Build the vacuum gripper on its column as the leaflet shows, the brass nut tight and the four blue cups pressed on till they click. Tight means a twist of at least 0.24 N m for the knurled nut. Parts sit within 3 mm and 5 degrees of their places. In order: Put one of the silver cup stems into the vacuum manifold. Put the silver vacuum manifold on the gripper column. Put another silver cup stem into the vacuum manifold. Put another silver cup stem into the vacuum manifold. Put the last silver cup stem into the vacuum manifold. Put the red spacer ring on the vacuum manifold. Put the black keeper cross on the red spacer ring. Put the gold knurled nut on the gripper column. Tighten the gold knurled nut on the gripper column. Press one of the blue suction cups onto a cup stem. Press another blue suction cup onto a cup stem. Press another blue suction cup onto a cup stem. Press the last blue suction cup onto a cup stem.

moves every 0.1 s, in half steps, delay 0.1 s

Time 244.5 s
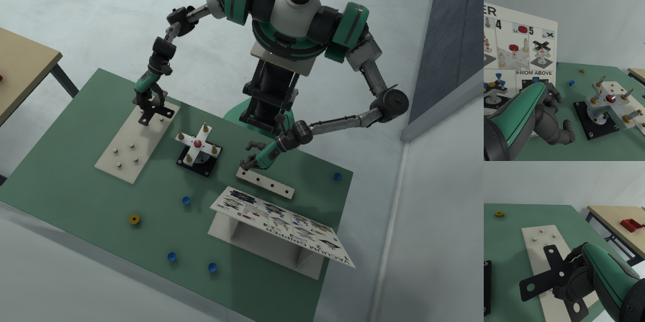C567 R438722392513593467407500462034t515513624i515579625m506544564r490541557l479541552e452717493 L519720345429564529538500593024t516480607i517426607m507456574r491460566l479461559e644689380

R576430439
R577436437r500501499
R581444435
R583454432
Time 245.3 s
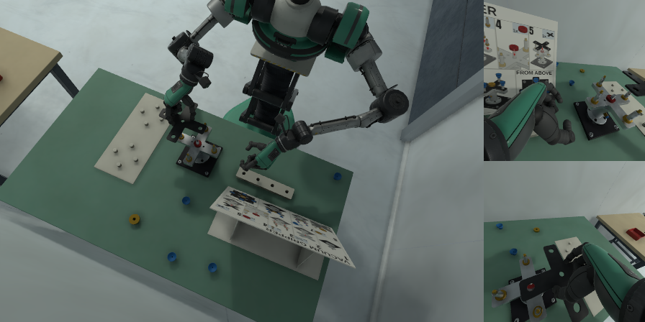C567 R471703364513594467408500462034t515513624i515579625m506545562r490542556l478541551e462712451 L519721345429564529538500593024t516480607i517426607m507456574r491460566l479461559e644689380

R549514460
R531520472
R515518488
R505506496
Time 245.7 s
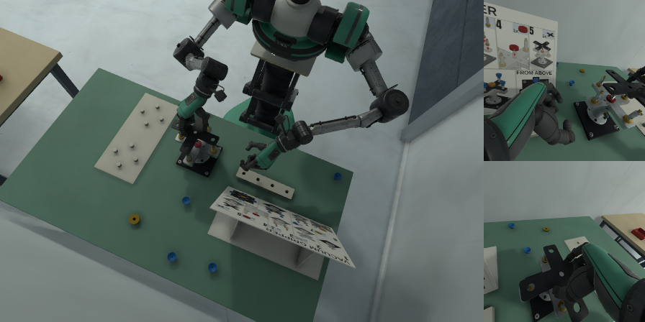C567 R479707358513594467408500462034t515513624i515579625m506545562r490542556l478541551e466711446 L519721345429564529538500593024t516480607i517426607m507456574r491460566l479461559e644689381

hold
L502498501
hold
hold
hold
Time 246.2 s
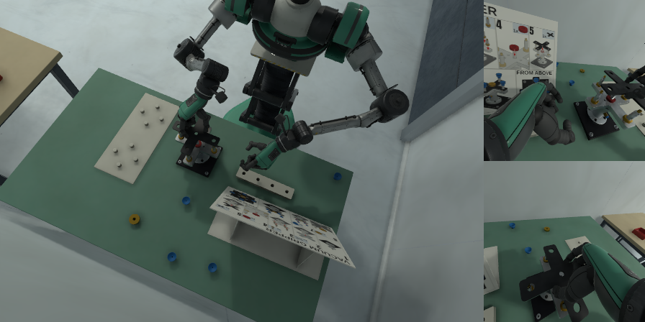C567 R479707358514593467408500462034t515513624i515579625m506545562r490542556l478541551e466712446 L520720345429564529538500593024t516480607i517426607m507456574r491460566l479461559e644689381

R500500500
R500502496
R503504492502500501500
R504504490
R503504492
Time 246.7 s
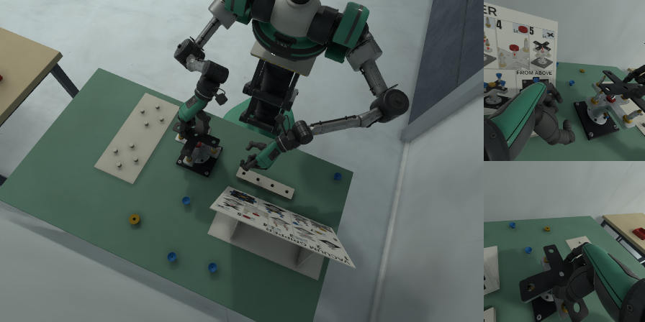C567 R479708356513594468408500462034t515513624i515579625m506545562r490542556l478541551e467711446 L520720345429564529538500593024t516480607i517426607m507456574r491460566l479461559e644689381

R501506494
R500508496
R501508498
R500508500t500515498r500501500
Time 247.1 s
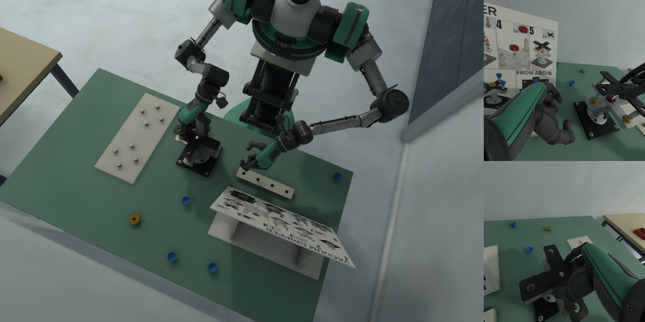C567 R479710355513594468408500462034t515513624i515579625m506545562r490542556l478541551e467712446 L520720345429564529538500593024t516480607i517426607m507456574r491460566l479461559e644689381

R500510500
R500510500
R500510500
R501510503
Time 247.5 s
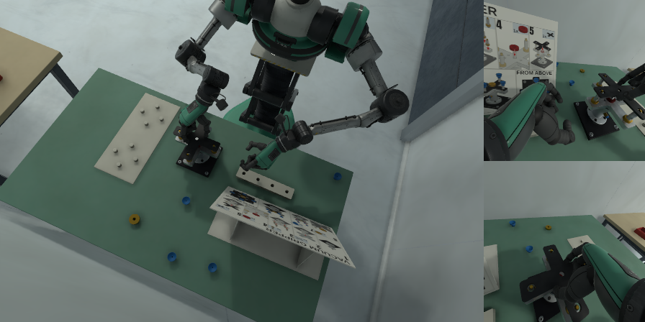C567 R479712355513594468408500462034t514513624i515579625m506545562r490543556l478541551e467713446 L520720345429564529538500593024t516480607i517426607m507456574r491460566l479461559e644689381

R501512503
R500510500
R500510500
R500510500
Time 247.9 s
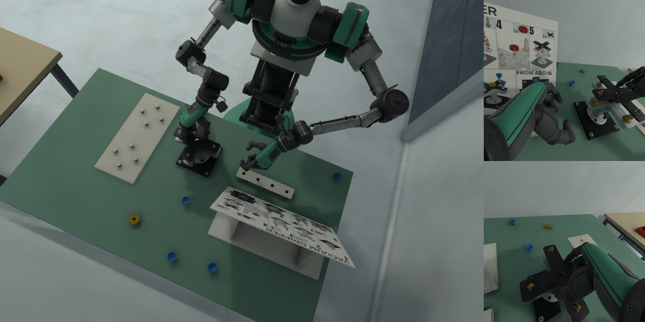C567 R479714355513594468408500462034t514513624i515579625m506545562r490543556l478541551e467714447 L520720345429564529538500593024t516480607i517426607m507456574r491460566l479461559e644689381

R502510501
R499510502
R499510502
R500510500
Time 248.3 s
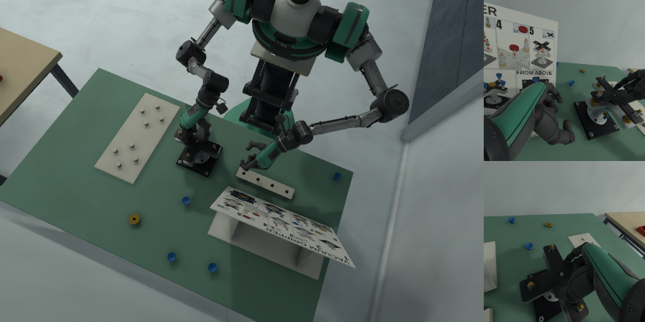C567 R479717355513594468408500462034t514513624i515579625m506545562r490543556l478541551e468716448 L520720345429564529538500593024t516480607i517426607m507456574r491460566l479461559e644689381

R500510500
R500510500
R499510502
R501508503
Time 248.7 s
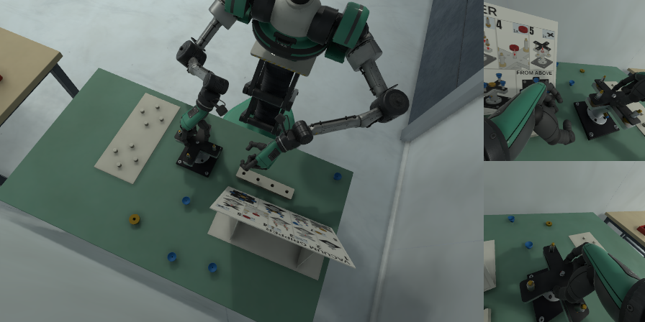C567 R479719355513594468408500462034t514513624i515579625m506545562r490543556l478541551e468717449 L520720345429564529538500593024t516480607i517426607m507456574r491460566l479461559e644689381

hold
R500500500
R500500500
L500500500
Rt501508499i501492499
R500502500t500499500i500499500
Ri500501500
Rt500499500i500501500
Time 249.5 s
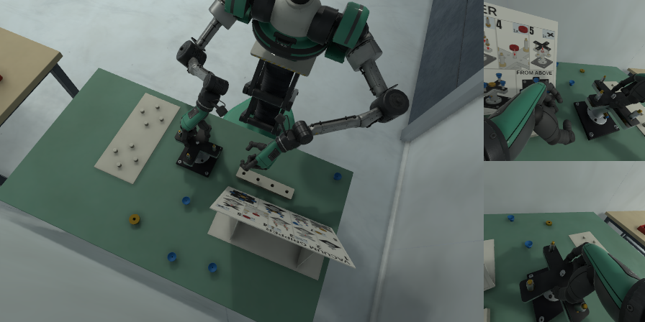C567 R479720355513594468408500462037t514511624i515581625m506545562r490543556l478541551e468717450 L520721345429564529538500593024t516480607i517426607m507456574r491460566l479461559e644689381

Rt500498500i500502500
Rt500498500i500503500
Rt500493500i500508500m500499504r500498503l500500502
Rt500495500m500499506r500497504l500499503
Ri500504500m500501507r500498506l501498506
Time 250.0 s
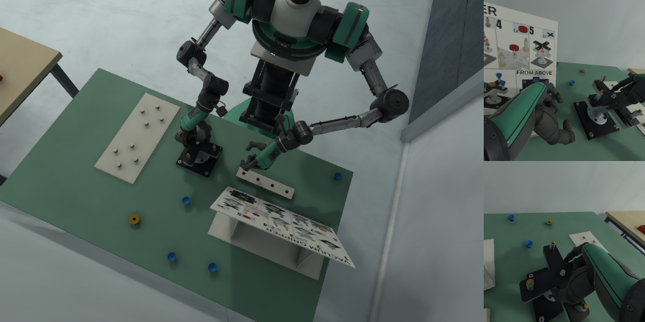C567 R479720355513594468408500462045t514505624i515588625m506544566r490541559l478541553e468717450 L520721345429564529538500593024t516480607i517426607m507456574r491460566l479461559e644689381

Rt501500500m500500506r500499505
R500490500502498501500m500500505r500500504l500500503
R499470502501494503500m500499504l500500502
R499448502502488504500r500500502l500500502e487472487
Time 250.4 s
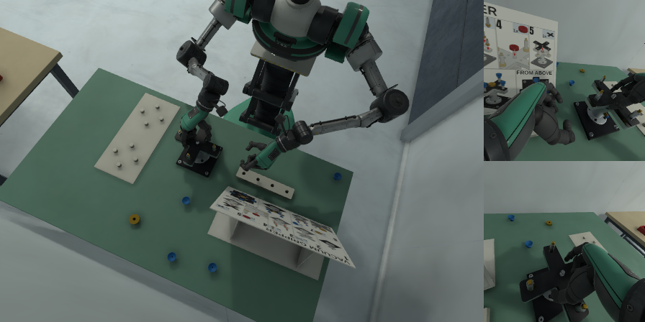C567 R479718355513594468408499460046t515505624i515589625m506544573r490540564l478540558e467716449 L520721345429564529538500593024t516480607i517426607m507456574r491460566l479461559e644689381

R496432500504484505500
R483424485504480505500
R467422463504478505500r500500501
R451436443506476506500
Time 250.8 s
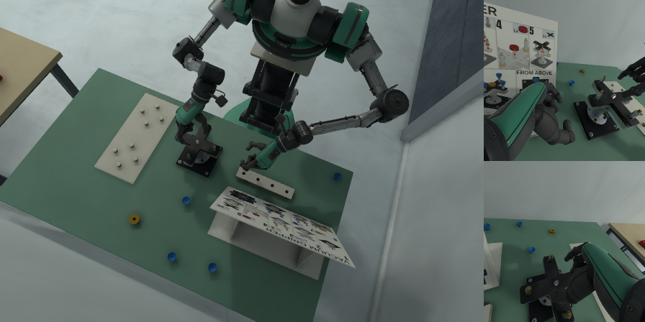C567 R476703352514595473415497448046t515505624i515589625m506543574r490540566l479539559e465707444 L520720345429564529538500593024t516480607i517426607m507456574r491460566l479461559e644689381

R440458430505474508500
R436492425505472508500
R437526427505474508500
R443556433503476507500
